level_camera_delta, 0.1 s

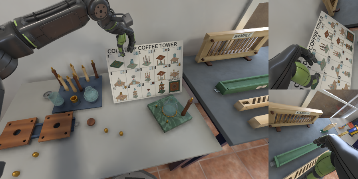R 531 215 408, 0 100 -1, 66 0 75, 96, tips 15 -12 123, 21 106 124, 4 106 125, -13 107 122, -28 104 102. L -35 299 483, 1 100 0, -59 0 -81, 30, tips 14 -24 124, 24 -69 125, 6 -69 126, -10 -40 66, -21 -39 60. Base. Camera 1306, 0 75 66, 100 0 0

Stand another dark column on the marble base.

R500500500500500500500 L452487527500487501501t500500500i500500500m500500500r500500499l500500500 B500500500
